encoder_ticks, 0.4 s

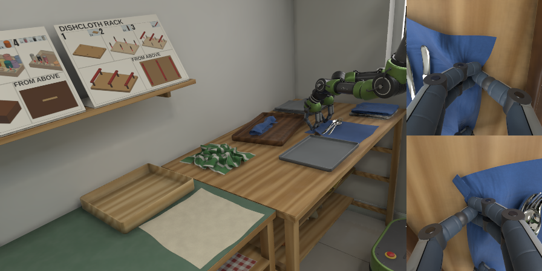R joints -18 13 74 -15 -50 -156, 588 -78 19, -1 0 -100, -100 0 1, 0, tips 0 -4 145, 12 1 146, -12 1 146. L joints -20 14 73 -16 -50 -154, 589 61 19, -1 0 -100, 100 -1 -1, 0, tips 0 6 145, 12 0 146, -12 -5 147. Torso joints 713. Base. Camera -188 1542 635, 70 -63 -35, -70 -71 -12
1841,2195,2894,1875,1475,274,0,0,-4,145,12,1,146,-12,1,146,1821,2206,2880,1865,1476,292,0,0,6,145,12,0,146,-12,-5,147,713,0,0,2048

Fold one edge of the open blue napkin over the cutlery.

1824,2137,2995,1835,1488,301,0,0,11,137,12,-12,140,-12,-11,140,1802,2148,2979,1817,1485,329,0,0,-10,137,12,10,141,-12,9,140,714,0,0,2048
